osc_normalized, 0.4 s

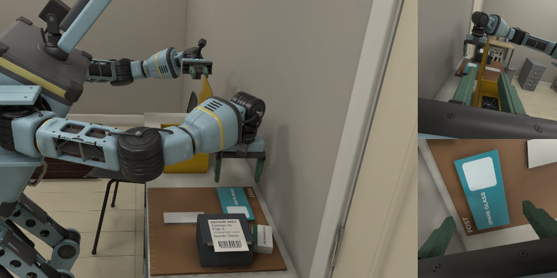R 626 -269 102, -1 2 -100, -100 2 1, 102. L 578 205 242, -1 -100 0, -100 1 0, 34. Base. Camera 341 -1285 717, 17 88 -43, 99 -15 8

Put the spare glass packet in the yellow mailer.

[0.011, -0.008, 0.000, 0.000, 0.000, 0.000, -0.86, 0.000, 0.000, 0.000, 0.000, 0.000, 0.000, 0.39, 0.000, 0.000, 0.000]
